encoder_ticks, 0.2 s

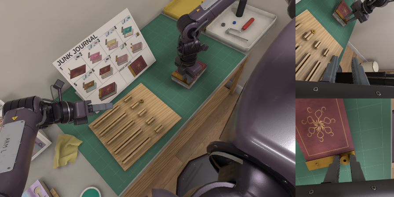R joints 87 49 -122 105 -57 -10 -116, 410 -233 61, 0 1 -100, -98 19 0, 18. L joints 97 46 -118 81 -45 61 -97, 496 133 250, -32 -76 -57, -71 -21 67, 26. Torso joints 823. Base. Camera 118 250 831, 41 -33 -85, -77 -63 -13
3037,2606,663,3243,1402,1930,731,18,3155,2569,706,2973,1537,2742,944,26,823,0,0,2048

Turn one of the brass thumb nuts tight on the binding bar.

3019,2612,686,3240,1390,1922,849,0,3155,2568,706,2973,1537,2742,944,26,823,0,0,2048
